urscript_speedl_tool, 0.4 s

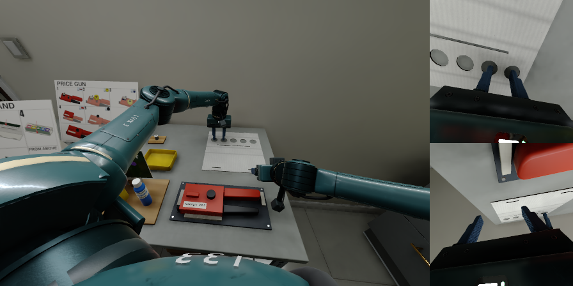R 187 400 340, 3 72 69, -100 2 2, 84. L 21 440 597, 0 100 0, -100 0 9, 36. Base. Head 32 39. Camera 1318, 0 62 78, 100 0 0

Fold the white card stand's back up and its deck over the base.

speedl(in_tool([0.000, 0.000, 0.000, 0.00, 0.00, 0.00]), a=5) # right
rq_move(60) # right
speedl(in_tool([0.000, 0.002, 0.018, 0.00, 0.00, 0.00]), a=5) # left
rq_move(171) # left
set_base([0.000, 0.000, 0.000])
set_head([0.00, 0.00])
